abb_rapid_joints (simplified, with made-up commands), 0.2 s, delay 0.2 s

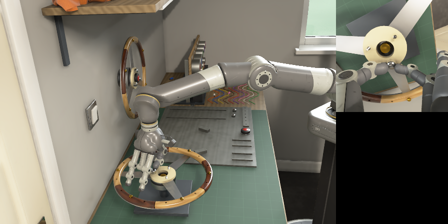R joints 22 67 -5 37 -21 90 -73, 764 -307 130, 2 1 -100, 94 35 3, 12, tips 0 -20 158, 30 107 171, 0 15 160, -30 106 171. Torso joints 810. Base. Camera 1310 635 879, -50 -75 -43, -81 58 -6
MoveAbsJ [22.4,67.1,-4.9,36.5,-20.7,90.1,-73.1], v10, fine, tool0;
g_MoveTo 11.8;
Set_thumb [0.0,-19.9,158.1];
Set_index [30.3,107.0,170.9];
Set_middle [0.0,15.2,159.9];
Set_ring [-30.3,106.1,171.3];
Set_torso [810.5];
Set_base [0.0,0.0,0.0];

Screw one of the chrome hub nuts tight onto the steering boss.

MoveAbsJ [19.4,66.7,-12.6,38.0,-14.3,88.5,-28.0], v200, fine, tool0;
g_MoveTo 0.0;
Set_thumb [0.0,-13.9,155.0];
Set_index [30.3,106.6,171.2];
Set_middle [0.0,8.1,156.0];
Set_ring [-30.3,101.6,173.4];
Set_base [-0.1,0.0,0.0];
